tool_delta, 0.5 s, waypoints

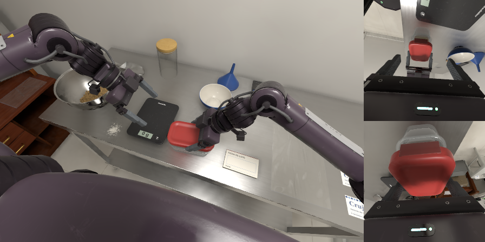R 38 512 276, -56 82 12, -21 0 -98, 97. L -109 410 322, 61 78 -13, 20 1 98, 110. Camera 1511, 0 83 55, 100 0 0

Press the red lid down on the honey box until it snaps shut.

R500500500500500500513 L500500500499501500500
